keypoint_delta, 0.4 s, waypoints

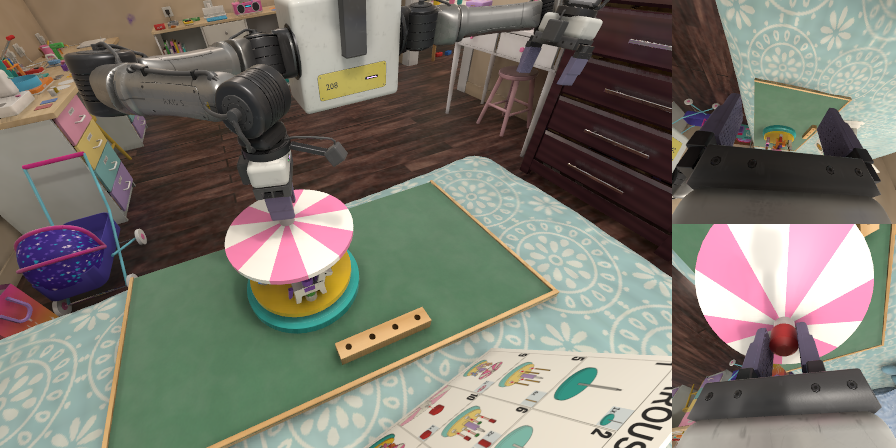R -119 313 391, 0 100 0, 8 0 -100, 31. L 440 252 712, -22 97 -9, 40 0 -92, 94. Base. Camera 542, -6 68 73, 100 9 0

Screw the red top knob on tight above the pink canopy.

R500500500512500512490500489 L500500500
